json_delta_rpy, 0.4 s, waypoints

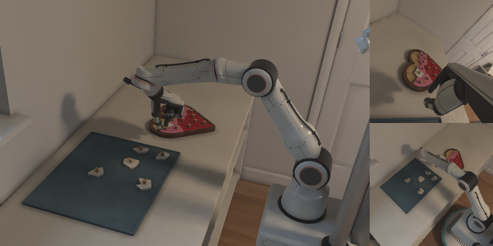R 660 -171 872, 0 -1 -100, -37 -93 1, 6, tips 21 47 177, 22 86 179, 9 63 102, -14 58 90, -30 55 82. Base. Camera 158 1271 1775, 24 -83 -50, -95 -31 7

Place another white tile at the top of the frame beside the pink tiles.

{"arm": {"position": {"x": -24.0, "y": 144.0, "z": 0.3}, "rotation": {"roll": 0.6, "pitch": 0.1, "yaw": 24.7}, "thumb": {"thumb_x": -0.2, "thumb_y": 0.2, "thumb_z": 0.5}, "index": {"index_x": -0.2, "index_y": 0.1, "index_z": 0.0}, "middle": {"middle_x": 0.4, "middle_y": -0.9, "middle_z": 3.0}, "ring": {"ring_x": 0.0, "ring_y": -1.0, "ring_z": 4.0}, "little": {"little_x": 0.9, "little_y": 0.4, "little_z": 2.1}}}
